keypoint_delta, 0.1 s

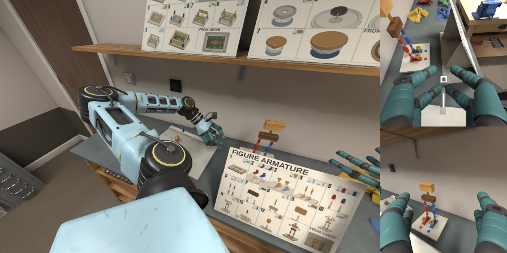R 514 315 245, -10 8 99, 100 0 10, 112, tips 19 -66 131, 19 66 131, -19 66 131, -19 -66 131. L 131 416 413, 69 64 -34, -45 2 -89, 22, tips 19 19 131, 19 -19 131, -19 -8 128, -19 9 128. Base. Head 72 38. Camera 653, 0 62 78, 100 0 0

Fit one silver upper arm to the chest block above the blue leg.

R500500500t500500500i500500500m500500500r500500500 L562456503508497508505496509i500500500m500512494r500489494 B500500500
